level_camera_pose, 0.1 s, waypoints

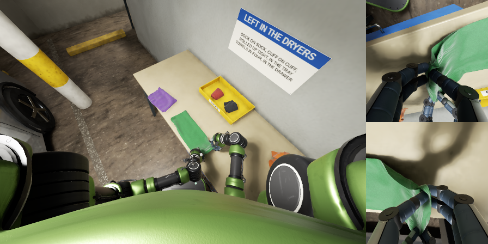R 211 883 260, -11 99 -7, 72 3 -69, 0, tips 0 -6 145, 12 6 146, -12 6 147. L 120 884 201, 37 90 24, -25 -15 96, 0, tips 0 12 146, 12 -5 147, -12 -5 147. Base. Head 0 63. Camera 1784, 0 89 45, 100 0 0
R553721315489599493572503431000t500500500i500500500m500500500 L530721300537590524475485596000t500500500i500500500m500500500 B500500500 E500500

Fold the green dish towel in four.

R551715319489599493572503431001t500523487i500484492m500480490 L527715303537590524475485596000t500474486i500519490m500519490 B500499501
